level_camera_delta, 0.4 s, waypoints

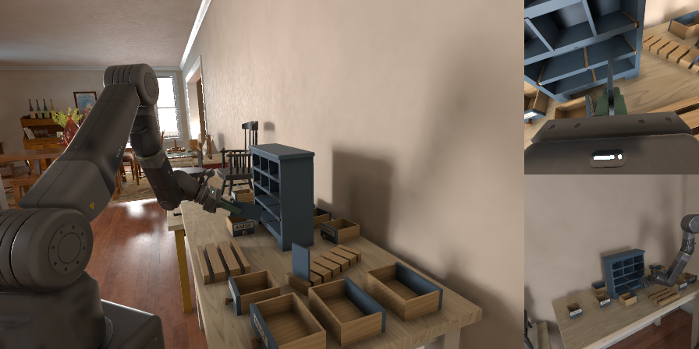R -104 337 967, 85 50 15, 11 11 -99, 7. Base. Camera 1252, -1 21 98, 100 4 0

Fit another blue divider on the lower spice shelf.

R491493541492476477493 B500500500
